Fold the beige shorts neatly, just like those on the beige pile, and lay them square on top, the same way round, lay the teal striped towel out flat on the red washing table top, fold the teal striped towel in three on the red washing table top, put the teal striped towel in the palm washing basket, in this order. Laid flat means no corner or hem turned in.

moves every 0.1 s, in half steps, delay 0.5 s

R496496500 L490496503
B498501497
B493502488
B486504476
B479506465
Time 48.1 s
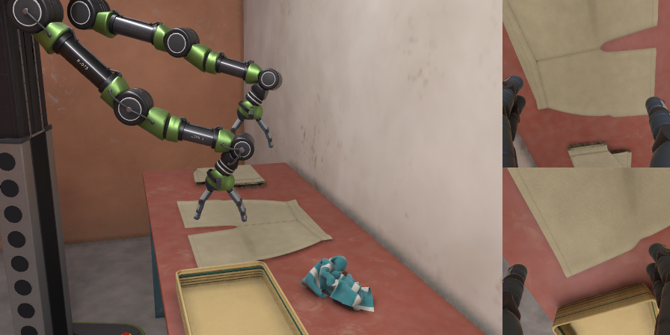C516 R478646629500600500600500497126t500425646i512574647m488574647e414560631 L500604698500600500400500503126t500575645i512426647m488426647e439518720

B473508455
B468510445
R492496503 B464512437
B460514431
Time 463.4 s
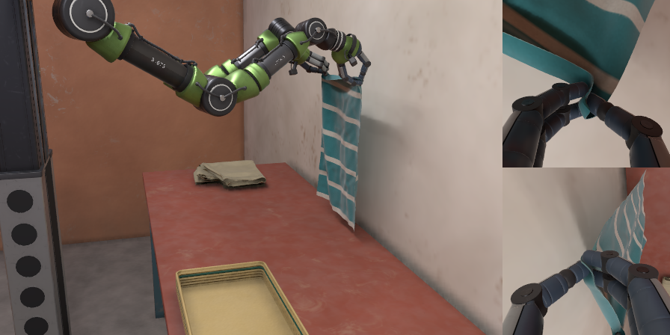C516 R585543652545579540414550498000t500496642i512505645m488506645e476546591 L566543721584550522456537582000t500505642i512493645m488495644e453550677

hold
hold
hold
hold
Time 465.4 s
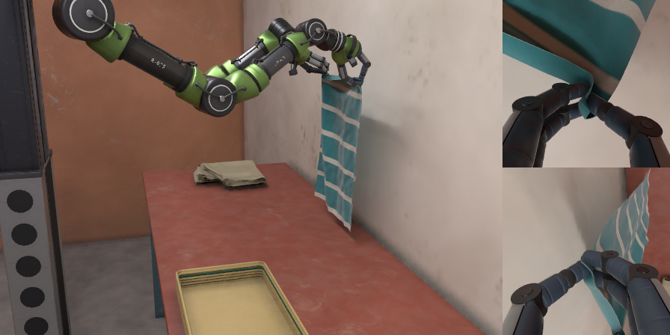C516 R585544652546579540414551498000t500496642i512505645m488506645e475547591 L566545721584550522456537582000t500505642i512493645m488495644e452551676

R462544488498506500500 L462544488
R452544487498506502500 L452544487496498500500
R444544486500506502500 L446544486494498501500
R440544485500506502500 L442544484494496501500
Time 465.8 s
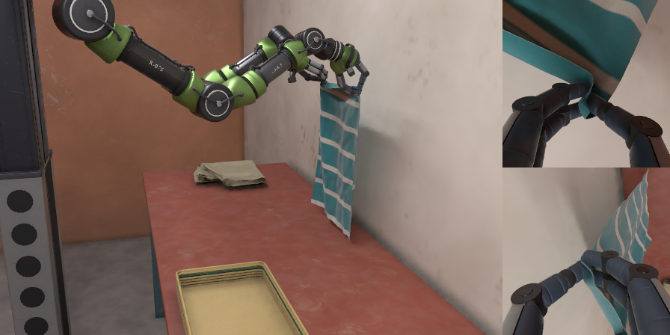C516 R583551652546580539413550500000t500496642i512505645m488506645e474549590 L565551721583551522455539581000t500505642i512493645m488495644e451553676

R440546483500506500500 L440546483494496501500
R440546483498506500500 L440546483
R438546483498506502500 L438546483496498502500
R436546483500506502500 L436544483496498502500
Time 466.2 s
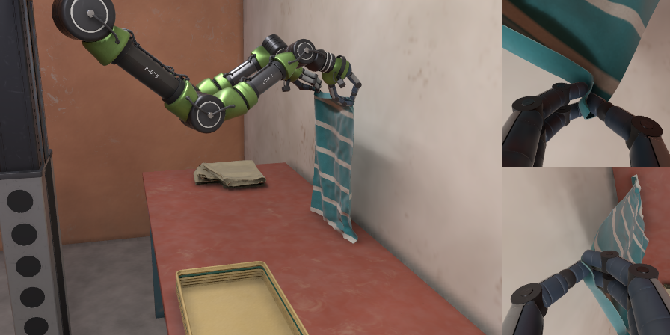C516 R576560650547580537413549503000t500496642i512505645m488506645e466559588 L557560718582552521453541578000t500505642i512493645m488495644e443562674

R435546481500508502500 L435544481494496503500
R433546481 L433544481
R431544482498506500500 L433544481496498500500
R433544481498506500500 L431544482496498500500
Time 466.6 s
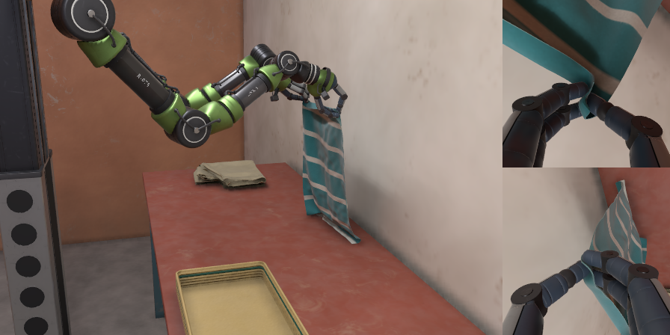C516 R565569647548581535413549506000t500496642i512505645m488506645e457568585 L547569716582554521452543576000t500505642i512493645m488495644e434570672

R434544483498506500500 L433544481494496501500
R434544483500506502500 L434544483494496503500
R435546481500506502500 L438544483
R438544483500506502500 L438544483496498504500
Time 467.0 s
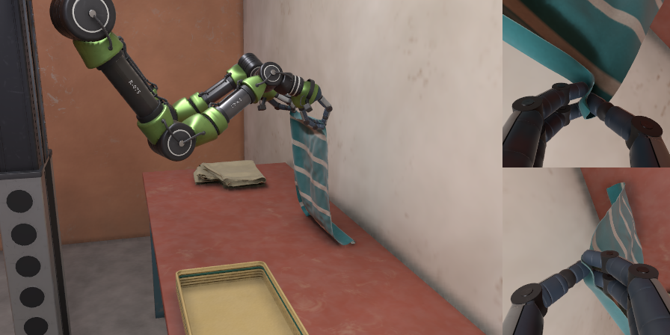C516 R553577644549581533413548510000t500496642i512505645m488506645e446576581 L535577713581555521450545574000t500505642i512493645m488495644e423577670

R440544483 L440544483496498504500
R440542485500504500500 L442542482496498502500
R442540484500504500500 L444540484496498502500
R446538484498506500500 L446536484496498502500
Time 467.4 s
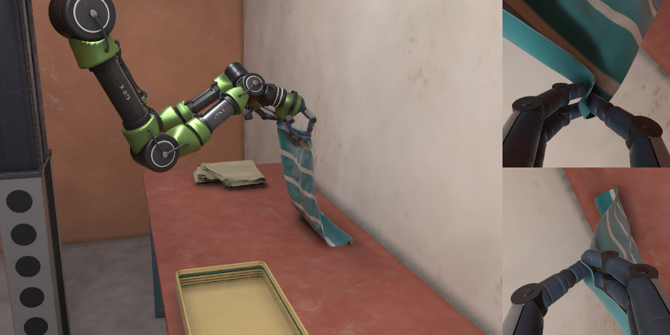C516 R542586641549581530413548513000t500496642i512505645m488506645e436581576 L523586710580556521448547571000t500505642i512493645m488495644e412583667

R448536484 L448534486496498502500
R452534485498504500500 L450534488496498502500
R454532487500504502500 L454532487496498502500
R458528489 L458528489
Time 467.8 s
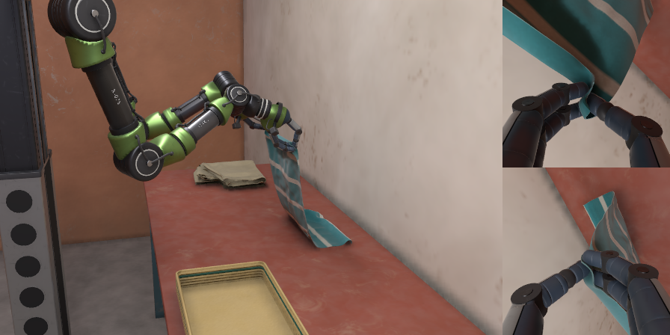C516 R531593638550581529414548515000t500496642i512505645m488506645e427585570 L513594707579558521446548570000t500505642i512493645m488495644e401586664

R463526490 L463524490498498502500
R467522492500502500500 L467522490
R473518491 L471518491498498502500
R481510494500502500500
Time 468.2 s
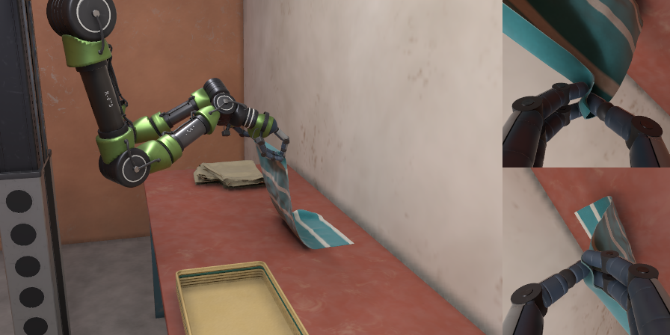C516 R523599636551582527414548517000t500496642i512505645m488506645e421587566 L505599705578560520445548568000t500505642i512493645m488495644e394588663

L490504497
hold
hold
hold
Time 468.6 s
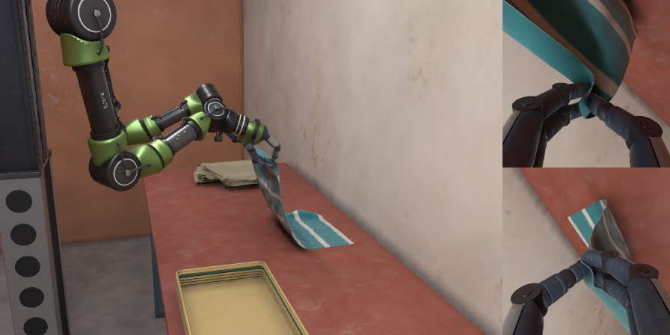C516 R517604634551582526414547519000t500496642i512505645m488505645e416588562 L498604703576561520444548567000t500505642i512493645m488495644e386589661

hold
hold
hold
hold
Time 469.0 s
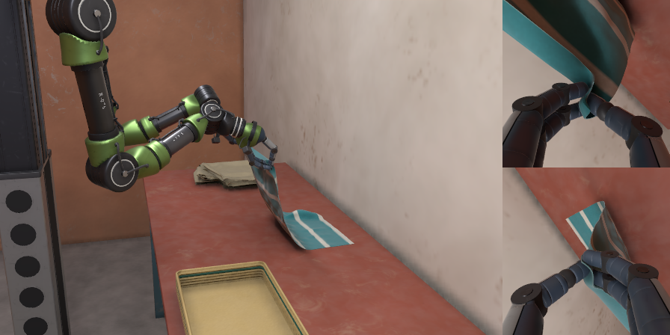C516 R516605634551582526414547519000t500496642i512505645m488505645e415588561 L497605703576562520443548566000t500505642i512493645m488495644e385589660

hold
R500500498 L500500498
R502500496 L502500498 B499501500
R504500496 L506498497 B498502500
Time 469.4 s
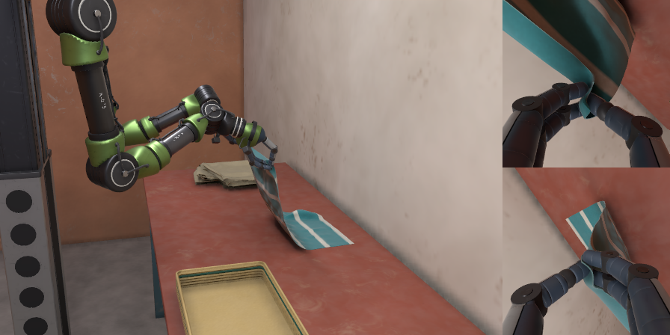C516 R516605634551582526414547519000t500496642i512505645m488505645e415588561 L497605703576562520443548566000t500505642i512493645m488495644e385589660

R506498495 L506498497 B497502500
R508498497 L507498495 B496502500
R509498495 L509498495 B495503500
R511498493 L513498492 B494504500
R515498492 L515498494 B493505500
R517498492 L517498494 B493505500
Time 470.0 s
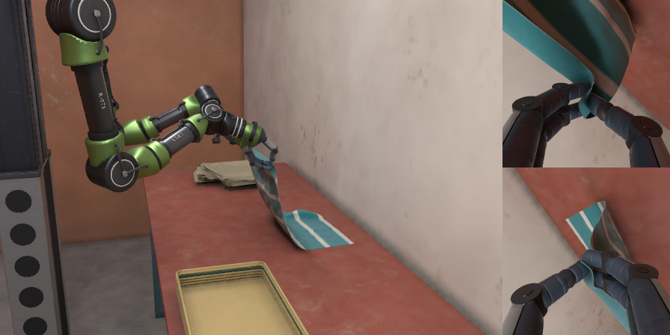C516 R516605634551582526414547519000t500496642i512505645m488505645e414588562 L498605703576562520443548566000t500505642i512493645m488495644e385589661

R519498492 L517498492 B492505500
R523498491 L521498492 B491506500
R525498489 L523498489 B491506500
R525498489 L525498489 B490506500
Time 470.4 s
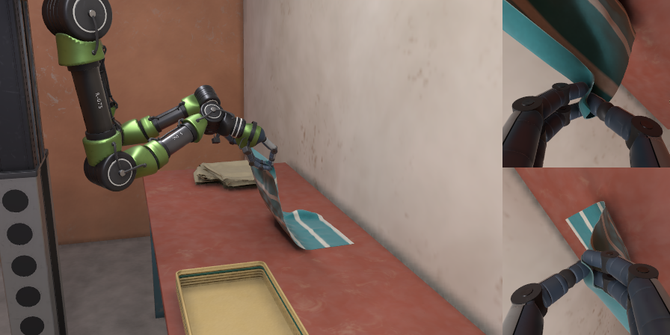C516 R515605634551582526414547519000t500496642i512505645m488505645e413588563 L497605703576562520443548567000t500505642i512494645m488495644e384589662

R527498489 L527498489 B489507500
R529498487 L529498489 B489508500
R529498489 L529496489 B489508500
R531498488 L531498488 B488508500
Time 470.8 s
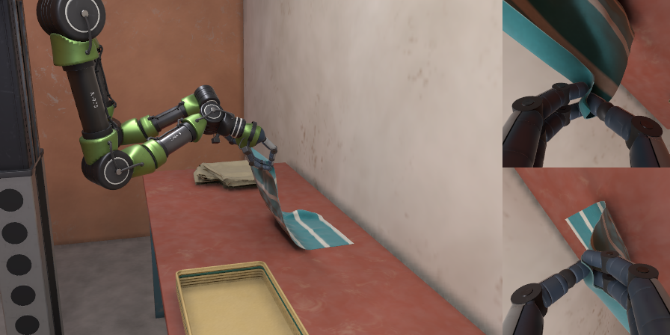C516 R515605634551582526414547519000t500496642i512505645m488505645e410588566 L497605703576562520443548566000t500505642i512493645m488495644e383588664

R533498486 L533498488 B487509500
R533498486 L533498486 B487509499
R535496486 L535498486 B487509499
R535498486 L535498486 B486509500
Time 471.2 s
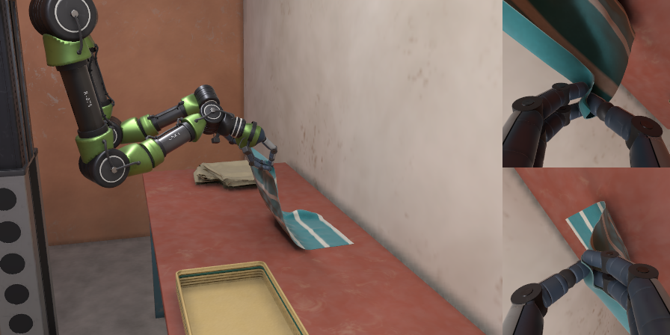C516 R515605634551582526414547519000t500496642i512505645m488505645e407587569 L497605703576562520443548566000t500505642i512493645m488495644e383587667

R537500486 L537498486 B486509500
R537498486 L535498486 B486509500
R537498486 L537498486 B486509500
R537498486 L537498486 B486510500
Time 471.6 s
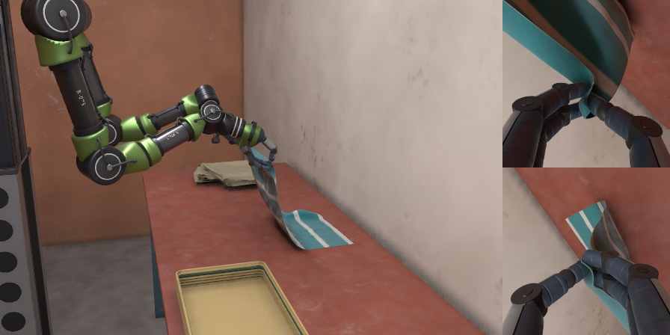C516 R515605634551582526414547519000t500496642i512505645m488505645e404587572 L497605703576562520443548566000t500505642i512493645m488495644e382586669

R537496486 L537496486 B486510500
R537498486 L537498486 B486509500
R535498486 L537498486 B486509500
R536496484 L537498486 B486509500
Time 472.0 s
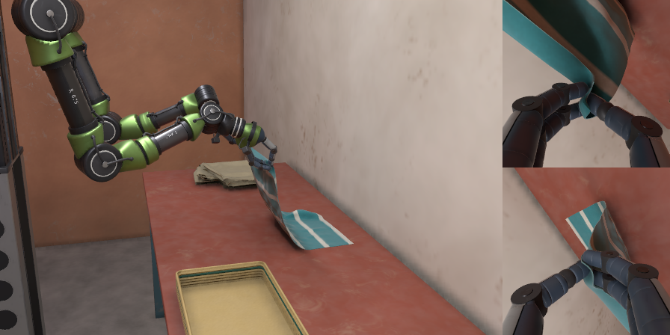C516 R515605634551582526414547519000t500496642i512505645m488505645e401585576 L497605703576562520443548566000t500505642i512493645m488495644e381584671

R534498484 L535498486 B487509500
R535498486 L533498486 B487509500
R535498486 L533498488 B487509500
R533498488 L533498488 B487508500
